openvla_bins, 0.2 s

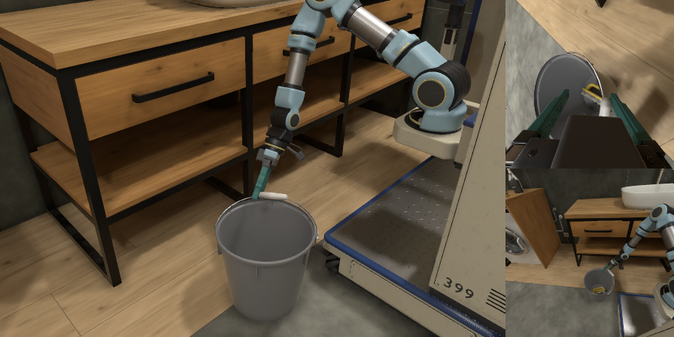R 15 79 1272, -34 94 2, 15 4 99, 80. Camera 1018, -1 -85 -52

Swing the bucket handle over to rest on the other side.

127 109 111 128 128 128 223
